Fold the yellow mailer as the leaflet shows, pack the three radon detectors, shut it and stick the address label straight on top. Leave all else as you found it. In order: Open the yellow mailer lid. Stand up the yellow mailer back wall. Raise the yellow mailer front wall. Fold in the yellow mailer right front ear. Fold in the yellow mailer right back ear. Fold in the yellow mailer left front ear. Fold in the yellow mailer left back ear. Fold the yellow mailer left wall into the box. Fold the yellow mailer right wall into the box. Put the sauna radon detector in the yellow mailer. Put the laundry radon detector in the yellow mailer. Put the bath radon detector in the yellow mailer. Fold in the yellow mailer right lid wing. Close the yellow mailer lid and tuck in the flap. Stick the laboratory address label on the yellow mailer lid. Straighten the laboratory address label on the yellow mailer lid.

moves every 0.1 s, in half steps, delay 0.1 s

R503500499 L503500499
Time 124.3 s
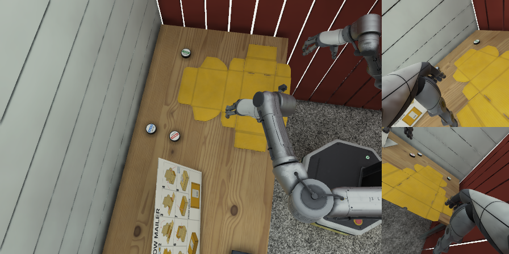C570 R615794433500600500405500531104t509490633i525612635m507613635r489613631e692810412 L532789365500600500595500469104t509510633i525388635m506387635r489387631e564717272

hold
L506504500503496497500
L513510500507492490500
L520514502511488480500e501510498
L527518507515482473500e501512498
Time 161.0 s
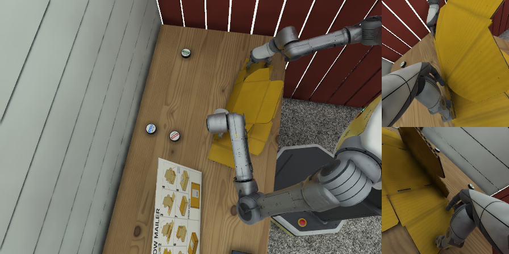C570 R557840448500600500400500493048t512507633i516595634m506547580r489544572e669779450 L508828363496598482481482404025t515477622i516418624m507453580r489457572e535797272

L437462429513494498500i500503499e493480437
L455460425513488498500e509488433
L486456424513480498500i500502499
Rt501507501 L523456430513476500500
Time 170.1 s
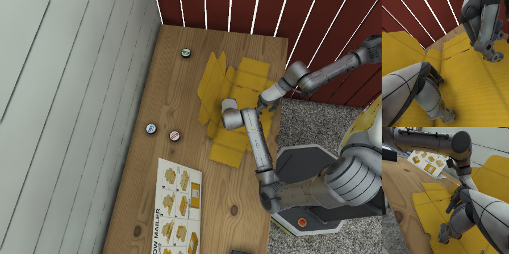C570 R559830384492596472406483469016t517531621i517579624m506547580r489544572e669784434 L522840386499600500505500400052t511495634i513400635m507453579r489457570e558798284

R459478516
R457486518500498500500
R459496523500496500500t500498500
R465504531500490500500
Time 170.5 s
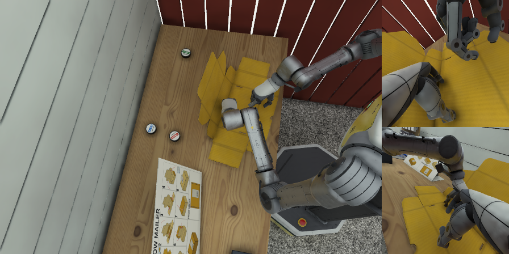C570 R551825387492596471407483468023t515524622i517579624m506547580r489544572e660781438 L522840386499600500505500400052t511495634i513400635m507453579r489457570e558798284

R473512538500484500500
R480516544500478500500
R484520543500478500500
R487520540500480500500
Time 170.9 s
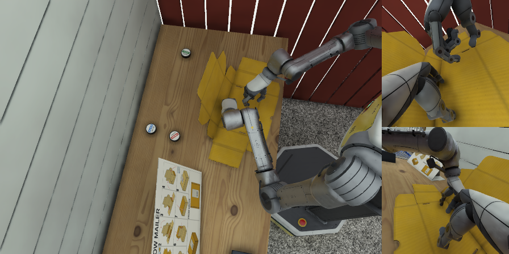C570 R546828395496596471412483456024t515522622i517579624m506547580r489544572e651771447 L522840386499600500505500400052t511495634i513400635m507453579r489457570e558798284

R490520532500484500500
R489520528500488500500
R488522524500490500500
R489522522500492500500
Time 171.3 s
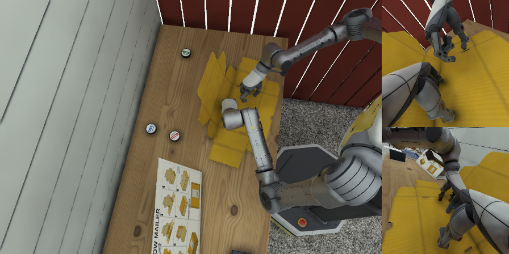C570 R544832402499596470417483447024t515522622i517579624m506547580r489544572e645766450 L522840386499600500505500400052t511495634i513400635m507453579r489457570e558798284

R490518518500494500500
hold
R504498501
R518482495
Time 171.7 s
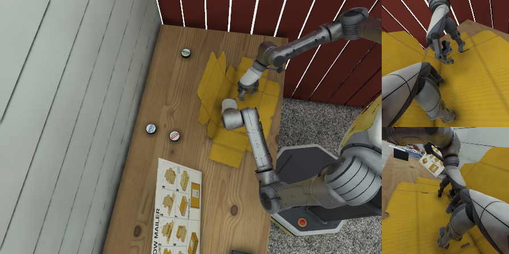C570 R542835405500595470419482444024t515522622i517579624m506547580r489544572e643766450 L522840386499600500505500400052t511495634i513400635m507453579r489457570e558798284

R532466491
R539454489
R542450493502500501500t500498500i500502500
R541448503504502501500
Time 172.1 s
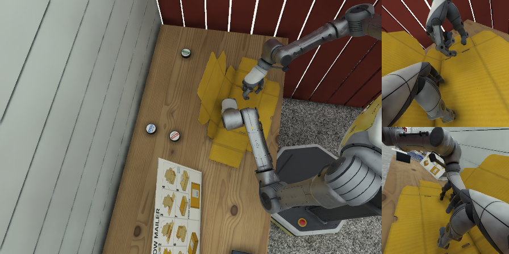C570 R549827403500596471419483444024t515522622i517579624m506547580r489544572e652763454 L522840386499600500505500400052t511495634i513400635m507453579r489457570e558798284

R540452513506506500500t500498500i500502500
R536460520508508501500t499497501i499503501
R531466521510508503500t500498500i500502500
R527470519510508503500t499496503i500504503
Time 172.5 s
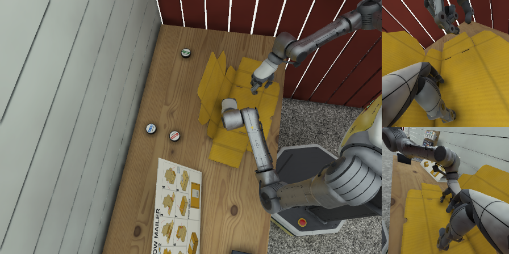C570 R557817406497597476417485447029t514519623i516582624m506547580r489544572e662759458 L522840386499600500505500400052t511495634i513400635m507453579r489457570e558798284

R524476516508506501500
hold
R501498503t500499501
hold
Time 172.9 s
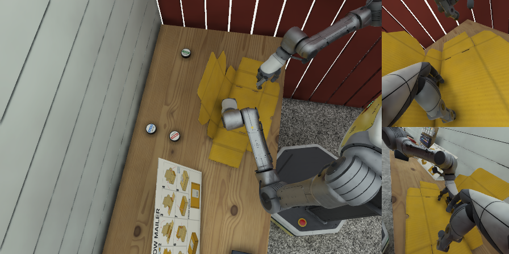C570 R561813409495598481415486449034t514516626i516586627m506547580r489544572e666758459 L522840386499600500505500400052t511495634i513400635m507453579r489457570e558798284

hold
R500502500
hold
R501502498
hold
R501502498
hold
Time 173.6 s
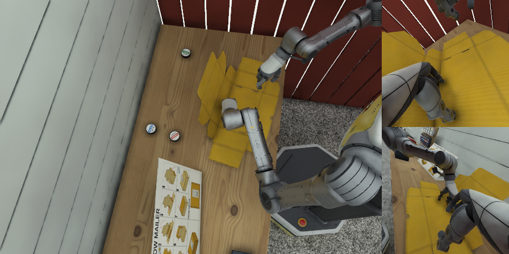C570 R561813409496598481415486449035t514516626i516586627m506547580r489544572e666758459 L522840386499600500505500400052t511495634i513400635m507453579r489457570e558798284

R500502500
R501504498t501501498i500499499
R505514483497504501500t500503499i500497500r500500499
R513526460496508501500t500500499i500500499
R521540440492510499500t501502498i500499498
R525548428492512499500t500505500i501494499m500500498r500500499
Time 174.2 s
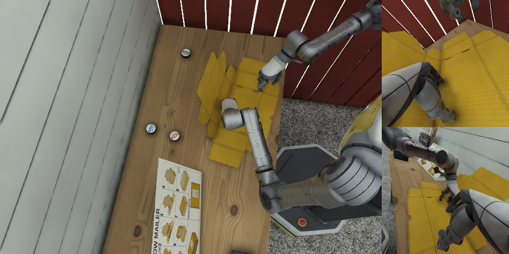C570 R563816403495598479413485453032t514517625i516584626m506547580r489544571e669765454 L522840386499600500505500400052t511495634i513400635m507453579r489457570e558798284

R526552424492512499500t500499500i500500499m501500500r500500501
R524552424492512499500t500501499i500498499m500500501r500500501
R521560433492510499500t501501498i500499498m500500501
R517568447494510498500t501503498i500497499
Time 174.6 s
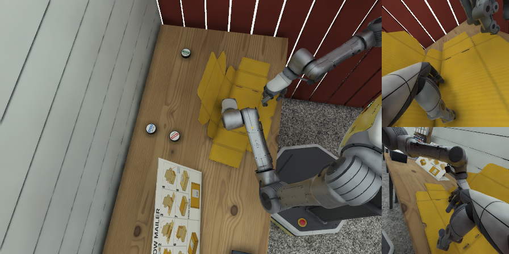C570 R568827388493596473409483461029t514519623i517581624m507547580r489544571e676779440 L522840386499600500505500400052t511495634i513400635m507453579r489457570e558798284

R510566468496506499500t500501500
R502558486t500505500i501493499m500500498r500500498
R498538499t500498500i500499500m500500499r500499500
Rt500501500i500501500m500500501r500500501
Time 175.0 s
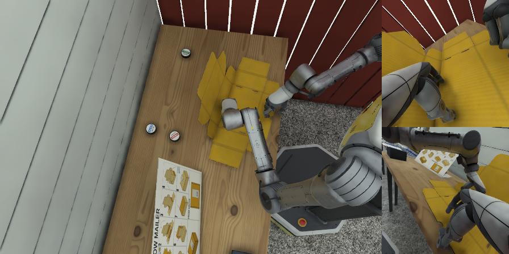C570 R570840382493595471408483465023t515523622i517576623m507547579r489544571e678784433 L522840386499600500505500400052t511495634i513400635m507453579r489457570e558798284

Rm500500501r500500501
hold
hold
hold
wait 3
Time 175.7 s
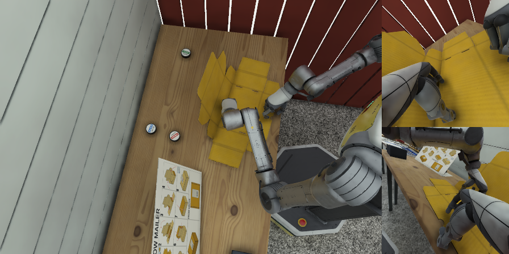C570 R570840382493596471408483465024t515523622i517578623m507547580r489543572e678784433 L522840386499600500505500400052t511495634i513400635m507453579r489457570e558798284

R497508501
R497514501
R497516501
R497516501
R493510502
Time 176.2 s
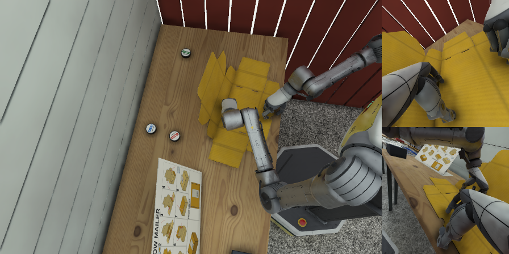C570 R570842382493595471408483465024t515523622i517578623m507547580r489543572e677784432 L522840386499600500505500400052t511495634i513400635m507453579r489457570e558798284

R491506503
R486504504
R486504506
R486504506
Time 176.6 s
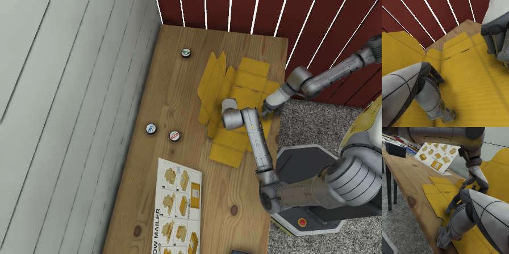C570 R568843383493596471408483465024t515522622i517579623m507547580r489543572e675784433 L522840386499600500505500400052t511495634i513400635m507453579r489457570e558798284

R486504506
R487506508
R489506509t501504500
hold
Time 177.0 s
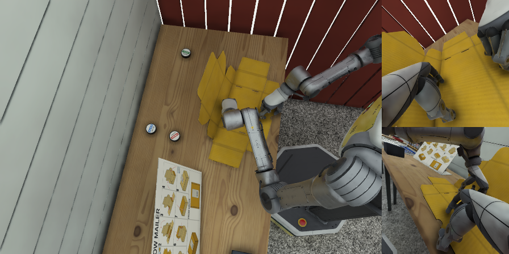C570 R566843383494596471408483466028t514519622i517579623m507547580r489543572e674785433 L522840386499600500505500400051t511494634i512399635m507453579r489457570e558798284

Rt501506500
Rt501507501
R491500508t501508501
R489494509t502509501
R484488510
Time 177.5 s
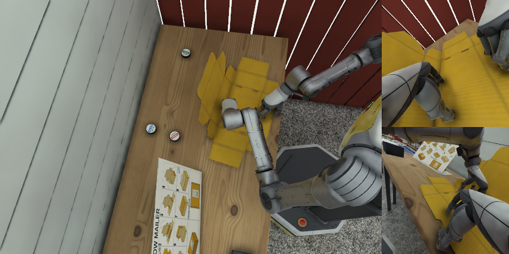C570 R566842383494596471408484466028t514519623i517579623m507547580r489543572e674785433 L522840386499600499505500400051t511494634i512399635m507453579r489457570e558798284

R482482509t502511499
R480474508
R479468508t503514497
R472460508t503516496
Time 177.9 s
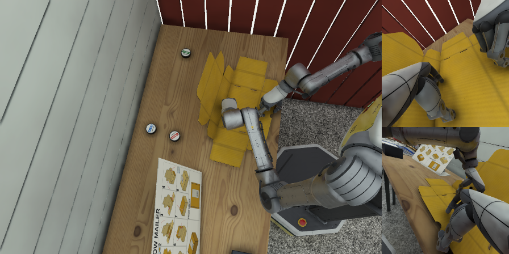C570 R565838384494596471407484466031t514515625i517579623m507547580r489543572e672783435 L522840386499600499505499400052t511494634i512397635m507453579r489457570e558798284

R468456509501496503500t504518495
R461458511t504520494
R456462511t504521494
R451468514t504522495
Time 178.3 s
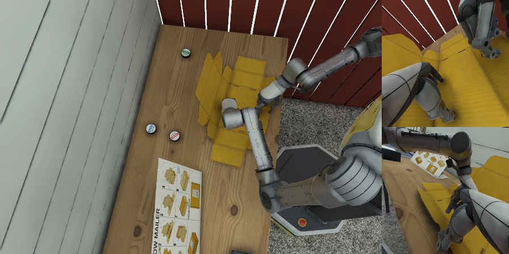C570 R560829386494596472408484465030t514517621i517579623m507547580r489543572e667780439 L522841386499600499505499400053t511494634i512396635m507453579r489457570e558798284

R447478515t504522496
R451486514t500500501
R457490518499498502500t498489504
R462502526499492502500t498488504
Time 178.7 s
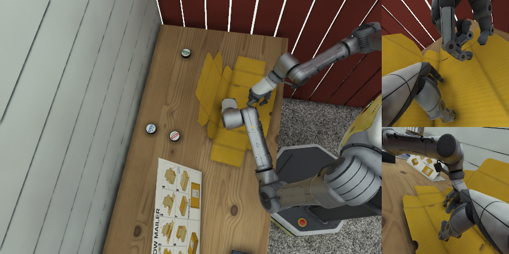C570 R549825390493596471408483464016t517531620i517579623m507547580r489543572e658777442 L522841386499600499505499400054t511495634i512396635m507453579r489457570e558798284

R468510534500484500500t499492502
R476516541500480500500
R482518543500478500500
R487520540500480500500
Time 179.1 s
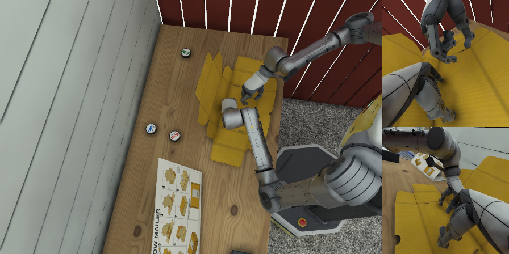C570 R544828397497596471414483452023t515523622i517579623m507547580r489543572e648768449 L522841386499600499505499400054t511495634i512396635m507453579r489457570e558798284

R489520534500482500500
R489520528500486500500
R488520524500490500500
R487520521501492498500
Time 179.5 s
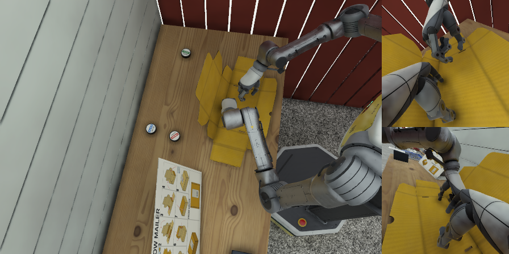C570 R542832404500595470420482443024t515523622i517579623m507547580r489543572e642764451 L522841386499600499505499400054t511495634i512396635m507453579r489457570e558798284

R488520517501492498500
R492512512
R499502504
R516486497
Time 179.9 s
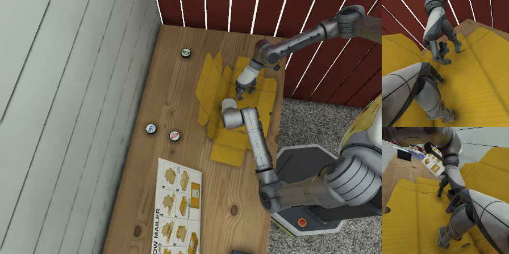C570 R540835406502596470422483440024t515523622i517579623m507547580r489543572e639763450 L522841386499600499505499400054t511495634i512396635m507453579r489457570e558798284

R530470491
R538458491
R540450494t500498500i500502500
R541448503504502501500t500497500
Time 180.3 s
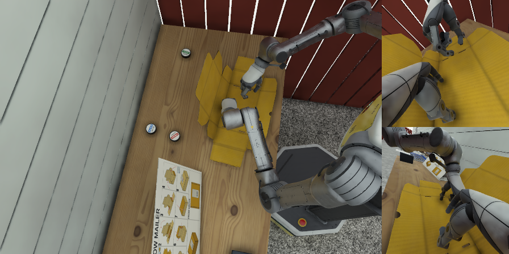C570 R547826405501596471422483440024t515522622i517579623m507547580r489543572e646760455 L522841386499600499505499400054t511495634i512396635m507453579r489457570e558798284

R541450511506506502500t500499500
R538456519508508502500t499496501i499504501
R533464521510508503500t500498500i500502500
R529470522510508503500t499495503i499504503
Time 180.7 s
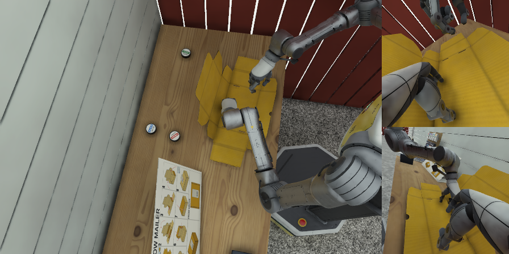C570 R555817409498597477419485444030t514519623i516583624m507547580r489543572e657755460 L522841386499600499505499400054t511495634i512396635m507453579r489457570e558798284

R526474519508506502500t500497502i500503503
R515484511504504501500
Rt500499501
hold
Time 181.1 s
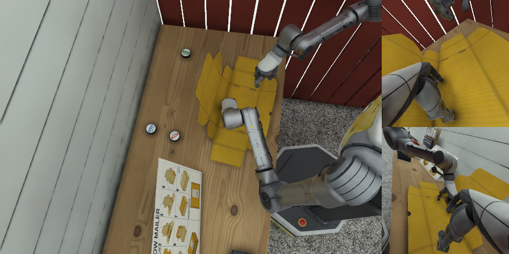C570 R558813411496598481417486446034t514516625i516586627m507547580r489543572e663754461 L522841386499600499505499400054t511495634i512396635m507453579r489457570e558798284

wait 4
R501502498
hold
hold
hold
R510516474496504501500t500502500i500499500
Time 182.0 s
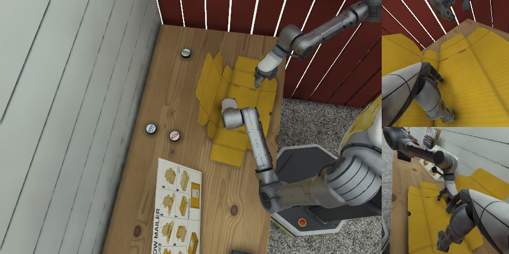C570 R558813411496598480417486446035t514516625i516586627m507547580r489543572e662754461 L522841386499600499505499400054t511495634i512396635m507453579r489457570e558798284

R523530447493508502500t500506499i500494499m500500499r500500499
R535542425489512503500t501503497i500497497m500501500r500500499
R537548417488514505500t500501500i500499500m500501500
R536556413486514504500t500507499i501493499m500500498r500500498
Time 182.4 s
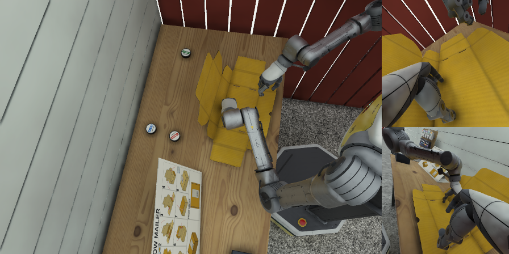C570 R564821397492596474414481453029t514519624i516582625m507548580r489543571e670766452 L522841386499600499505499400054t511495634i512397635m507453579r489457570e558798284

R534560421488512505500t500499498i500499498m500499500r500500501
R522570446492508504500t500501498i500499498r500500501
R509578471496504501500t500500499i500501499
R499568491t500501501i501495499
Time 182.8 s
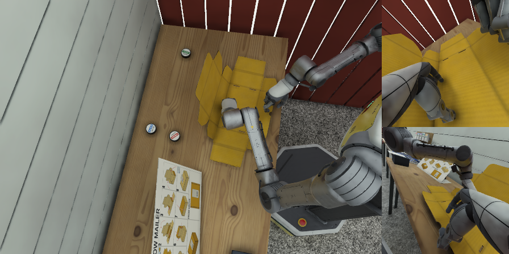C570 R569834385489594468411476460026t515521622i517580624m507547580r489543571e677778440 L522841386499600499505499400054t511495634i512396635m507453579r489457570e558798284

R494550500t500507499i501490497m500500497r500500497
R488532505t500502499i500499500m500501500r500500501
R481518507t500499499i499504501m500500501r500500501
R477508507i499507502m500500502
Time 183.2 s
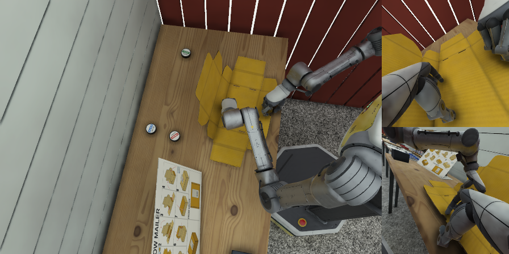C570 R567842386489594468411476460021t515524622i517576623m507547579r489543571e674780439 L522841386499600499505499400054t511495634i512396635m507453579r489457570e558798284

R477502505i499505501
R479492506i500501500
R479482506
R479476506
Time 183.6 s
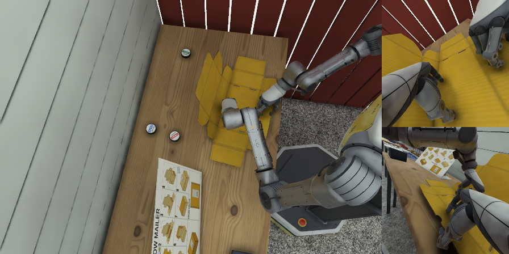C570 R562840387489594468411476460025t515522622i517579623m507547580r489543571e670779440 L522841386499600499505499400054t511495634i512396635m507453579r489457570e558798284

R482474505
R477468507t500503500
R470464509
R463466511501500496500t501504500
